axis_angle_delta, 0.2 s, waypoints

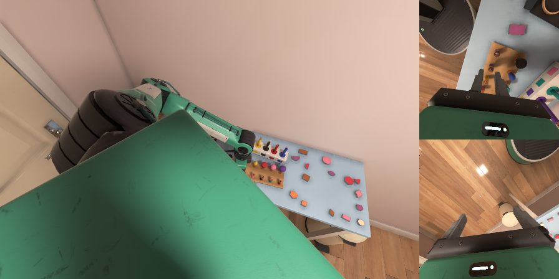R 409 -560 254, 0 0 -100, 0 100 0, 110. L 416 253 70, -6 -4 -100, 70 71 -7, 26. Base. Head 52 57. Camera 97 54 863, 33 43 -84, 79 -62 0

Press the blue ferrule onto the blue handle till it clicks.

right position: 0.0 0.1 0.1; rotation: -0.56 -0.83 -0.01 0.1
left position: 0.1 0.1 -0.4; rotation: 0.26 -0.38 -0.89 8.9
base: 0.0 0.0 0.0
head: -0.2 0.0
